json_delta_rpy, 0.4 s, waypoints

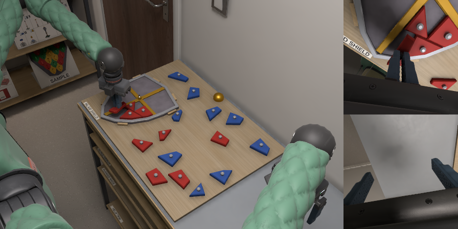R 621 -581 273, 0 0 -100, 0 100 0, 110. L 545 172 79, 0 -1 -100, 46 -89 1, 6. Base. Camera 83 -834 1084, 42 58 -70, 81 -59 -1

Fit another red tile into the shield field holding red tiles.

{"right": {"position": {"x": 1.3, "y": -1.2, "z": -1.4}, "rotation": {"roll": 0.0, "pitch": 0.1, "yaw": 0.0}}, "left": {"position": {"x": -0.5, "y": 2.2, "z": -14.3}, "rotation": {"roll": 0.6, "pitch": 0.1, "yaw": 1.4}, "grip": 0.00}, "base": {"forward": 0.0, "left": 0.0, "turn_left": 0.1}}
